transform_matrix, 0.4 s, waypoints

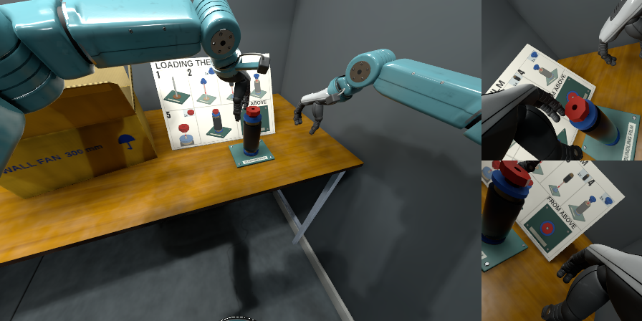R 699 -152 102, 0 0 -100, 84 54 0, 50, tips 15 14 125, 21 79 125, 4 80 126. L 638 60 175, 0 0 -100, -99 13 0, 54, tips 15 -13 124, 21 -82 125, 4 -81 126. Base. Camera 202 9 396, 71 8 -69, 12 -99 0
right matrix: -0.544 0.839 -0.003 0.699 0.839 0.544 0.004 -0.152 0.005 0.000 -1.000 0.102; gripper: 0.050; thumb: 0.015 0.014 0.125; index: 0.021 0.079 0.125; middle: 0.004 0.080 0.126
left matrix: -0.131 -0.991 -0.004 0.638 -0.991 0.131 -0.004 0.060 0.004 0.003 -1.000 0.175; gripper: 0.054; thumb: 0.015 -0.013 0.124; index: 0.021 -0.082 0.125; middle: 0.004 -0.081 0.126
base: 0.000 0.000 0.000

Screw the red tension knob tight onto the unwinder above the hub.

right matrix: -0.544 0.839 -0.002 0.699 0.839 0.544 0.004 -0.152 0.004 0.000 -1.000 0.102; thumb: 0.015 0.013 0.124; index: 0.021 0.080 0.125; middle: 0.004 0.080 0.125
left matrix: -0.101 -0.995 -0.004 0.641 -0.995 0.101 -0.003 0.024 0.003 0.004 -1.000 0.175; thumb: 0.015 -0.012 0.124; index: 0.021 -0.081 0.125
